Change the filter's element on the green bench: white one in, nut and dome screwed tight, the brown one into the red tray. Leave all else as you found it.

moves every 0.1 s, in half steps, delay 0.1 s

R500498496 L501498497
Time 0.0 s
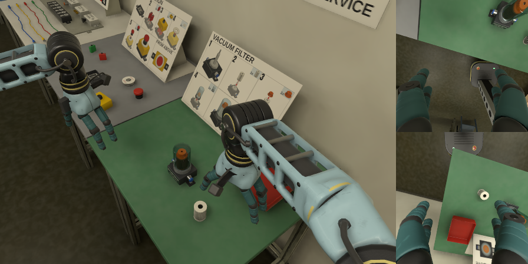C545 R521638336500600500420500561112t519434631i519566631m481566631r481434631e541571263 L432635383500600500580500440112t519566631i519434631m481434631r481566631e366591346

B501502499
B503509497
R499500498 B507518494
B511528490
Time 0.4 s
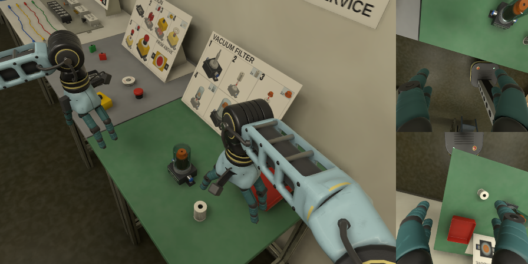C545 R521638337500600500421500561112t519434631i519566631m481566631r481434631e541570264 L432634384500600500579500439112t519566631i519434631m481434631r481566631e365591348

B514536487
B517543485
L496500500 B519549483
B521555481
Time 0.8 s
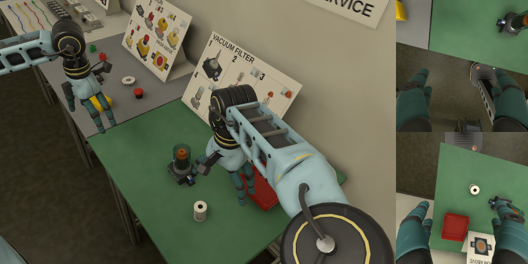C545 R515638349500600500423500564112t519434631i519566631m481566631r481434631e534571274 L429635399500600500577500436112t519566631i519434631m481434631r481566631e361591363

B523558480
B524560479
B524561478
B523560478
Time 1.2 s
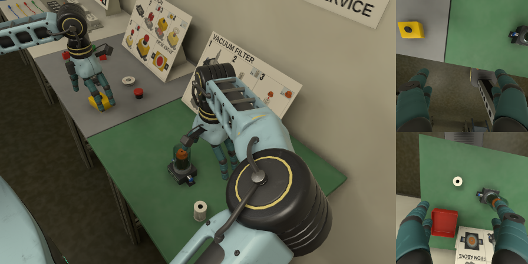C545 R508638367500600500427500568112t519434631i519566631m481566631r481434631e522571290 L425635422500600500573500432112t519566631i519434631m481434631r481566631e355591390

L500498496 B523558480
B521554482
R502498495 B519549483
B516542485
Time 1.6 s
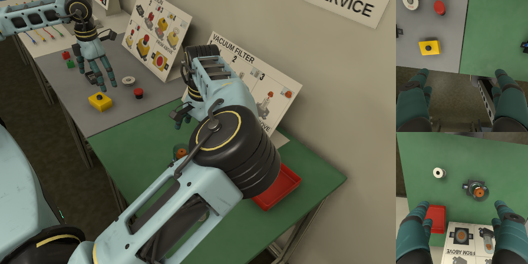C545 R502638385500600500431500572112t519434631i519566631m481566631r481434631e512570307 L422635445500600500569500428112t519566631i519434631m481434631r481566631e351591417

B514535487
B510527490
B507518494
B503508497
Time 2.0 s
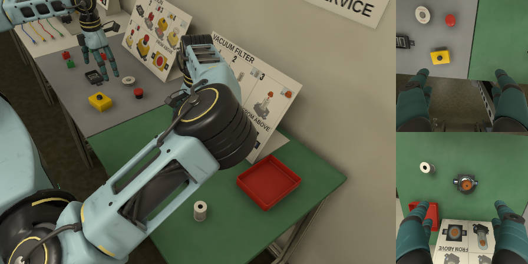C545 R500638395500600499434500575112t519434631i519566631m481566631r481434631e506570318 L421635458500600500566500425112t519566631i519434631m481434631r481566631e349591434

hold
hold
hold
hold
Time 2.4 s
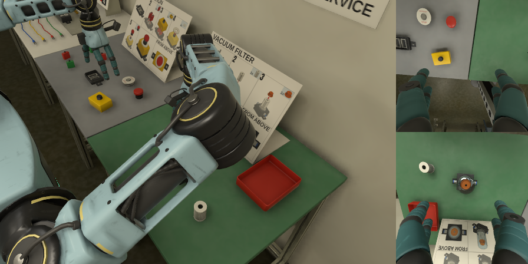C545 R500638395500600500434500575112t519434631i519566631m481566631r481434631e505570320 L422634458500600500566500425112t519566631i519434631m481434631r481566631e349591436

hold
hold
hold
hold
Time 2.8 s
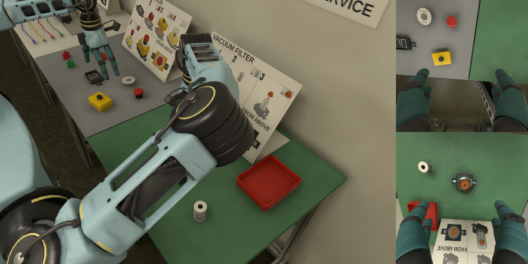C545 R499638396500600500434500575112t519434631i519566631m481566631r481434631e505571320 L421635459500600500566500425112t519566631i519434631m481434631r481566631e349591436

R481508486t500509500i500491500m500491500r500509500 L519508479500536500500t500490500i500510500m500510500r500490500
R461518480t500512500i500488500m500488500r500512500 L536522463500576500500t500488500i500512500m500512500r500488500
R448532475500502500500t500511500m500489500 L554532444500612500500t500489500i500512500m500512500r500488500
R450542474t500511499i500490499m500490499r500510499 L563538434500632500500t500489500i500511500m500511500r500489500
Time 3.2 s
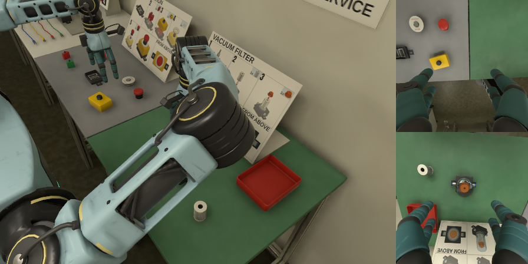C545 R496640394500600500434500575098t519443631i519557632m481557632r481443632e505570320 L425637456500600500548500412098t519556631i519443631m481443631r481557631e351591437

R463546479t500511500i500489500m500489500r500511500 L569538429499642498500t500489500i500511500m500511500r500489500e552488515
R478544485t500511500i500489500m500489500r500511500 L571540428499646498500t500489500i500511500m500511500r500489500
R490532491t500502500i500496500m500496500r500504500 L571540428499646498500t500489500i500511500m500511500r500489500
Rt500507500i500489500m500489500r500511500 L569542429499646498500t500489500i500511500m500511500r500489500
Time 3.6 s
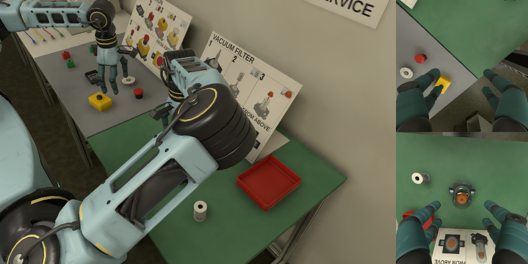C545 R491647392500600500435500576074t519456631i519546631m481546631r481454631e505570319 L435643445499600500474500403074t519544631i519455631m481455631r481545631e358590439

Rt500501500i500498500m500499500r500502500 L568540431499642498500t500489500i500511500m500511500r500489500
Rt500507500i500491500m500491500r500509500 L565538433499634498500t500488500i500511500m500511500r500489500e573498508
Rt500499500i500501500m500501500r500499500 L552528445499606498500t500495500i500512500m500512500r500488500
Rt500499500 L537520460499574498500t500494500i500505500m500505500r500495500
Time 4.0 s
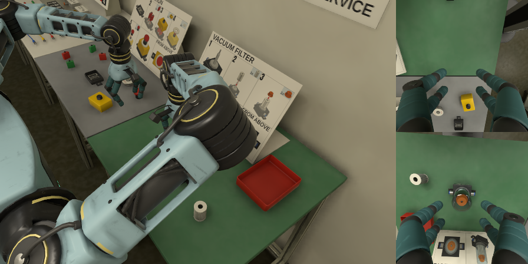C545 R490648392500600500435500576064t519460631i519540631m481540631r481460631e506571320 L446649435499600500415500448048t519531631i519467632m481467632r481533632e369589441

L520510476499542498500i500506500m500506500r500494500
Lt500495499i500505499m500505499r500495499
Lt500499499i500502499m500502499r500498499
Lt500499500i500501500m500501500r500499500
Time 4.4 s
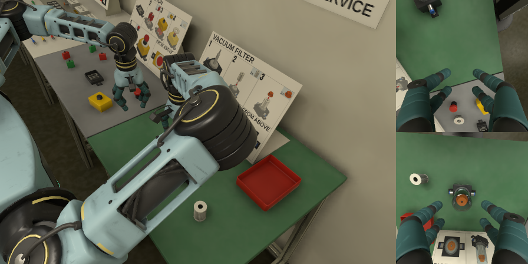C545 R490648391500600500435500576068t519458631i519542631m481542631r481458631e506571320 L450651432500600500404500470037t519526631i519474631m481474631r481526631e374589441

L499498498
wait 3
L498498496
R500498496
hold
hold
R498498496
hold
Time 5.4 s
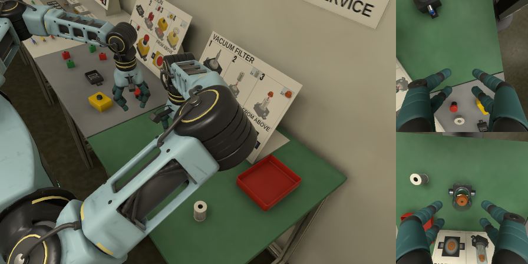C545 R490648391500600500435500576068t519458631i519542631m481542631r481458631e506571319 L450651432500600500404500471036t519526631i519474631m481474631r481526631e374589441

hold
R498520496502504499500t500505500i500496500m500496500r500504500
R498542496502508499500
R501564497502514499500
R501572497500516500500t500504500i500496500m500496500r500504500
R501576497500516500500t500502500
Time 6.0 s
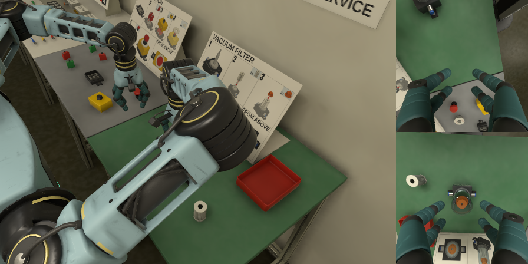C545 R490652391500600500436500577061t519462631i519539631m481539631r481461631e506573320 L450651432500600500404500471036t519526631i519474631m481474631r481526631e374589441

R499572498500516500500t500507499i500490499m500490499r500510499
R498560496503514501500t500503499i500496499m500496499r500504499
R498546496502510499500t500508499i500489498m500490498r500511498
R498528496t500505500i500495500m500495500r500505500
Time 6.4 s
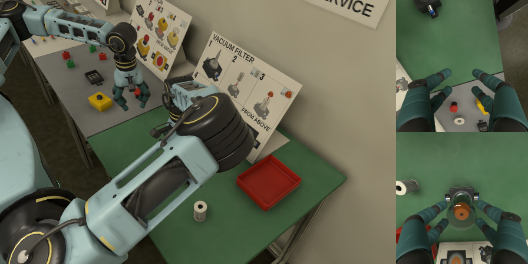C545 R490665391500600500444500583049t519468631i519532631m481532631r481468631e506578324 L450651432500600500404500471036t519526631i519474631m481474631r481526631e374589441

R499516498
Rt500504501i500497501m500501501r500498501
Rt500502500i500496500m500495500r500505500
Rt500507498i500488497m500487497r500514497
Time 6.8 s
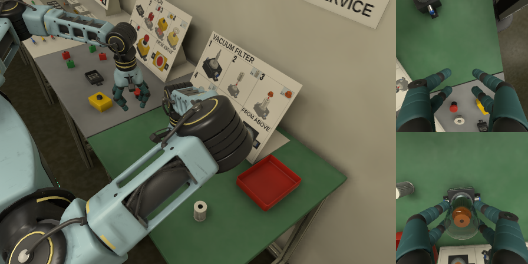C545 R490668391500600500446500584040t519472631i519528631m481529631r481470631e506579324 L450651431500600500404500471036t519526631i519474631m481474631r481526631e374589441

Rt500512496i500481494m500479494r500522494
hold
hold
R498500496500482500500t500513497i500479493m500478493r500523493
R498500496500458500500t500518494i500472489m500471489r500530488
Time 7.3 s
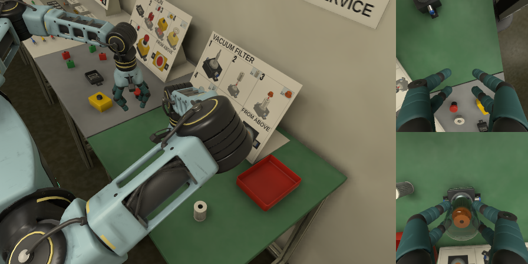C545 R490669391500600500446500584036t519474630i519526630m481527631r481472631e506579324 L450651431500600500404500471036t519526631i519474631m481474631r481526631e374589441

R500500496500416500500t500516495i500475490m500474490r500528490
R500500496500382500500t499517494i500472489m500472489r500530488
R500498496500356500500t499518494i500470488m500470488r500532487
R500498496500344500500
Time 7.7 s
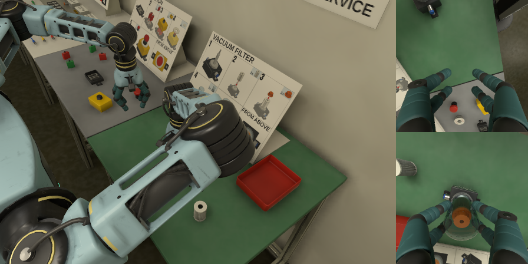C545 R490669391500600500415500553035t520475630i519525630m481526630r481473630e507581324 L450651432500600500404500471036t519526631i519474631m481474631r481526631e374589441

R500498496500340500500r500531488
R500498496500340500500
R500498496499340498500e507518497
R500498496501340497500
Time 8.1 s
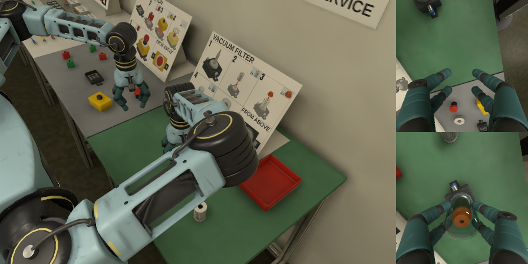C545 R491669391500600500404500471034t519474630i519525630m481526630r481473630e510585322 L450651432500600500404500471036t519526631i519474631m481474631r481526631e374589441

R499498498501340497500
R499498498500340500500
R499498498500342500500
R499498498500342500500
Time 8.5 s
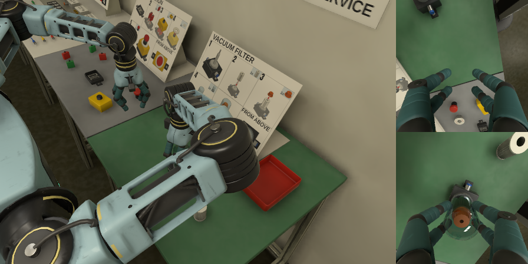C545 R491669391500600500451500413034t519474630i519525630m481526630r481473630e511588322 L450651432500600500404500471036t519526631i519474631m481474631r481526631e374589441

R499498498502340499500e504512498 L498498496
R499498498502340499500
R499498498502340499500
R499498498502340499500
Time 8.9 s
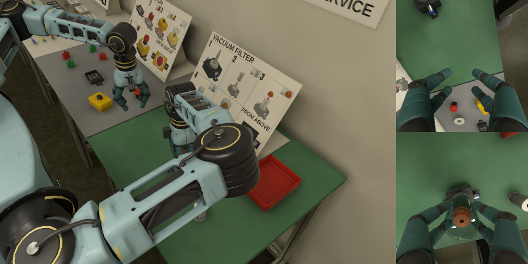C545 R491668391500600500544500410034t519474630i519525630m481526630r481473630e512590321 L450651431500600500404500471036t519526631i519474631m481474631r481526631e374589441

R497498497502340499500
R497498497502340499500
R497498497502342499500
R497498497500342500500e499506503
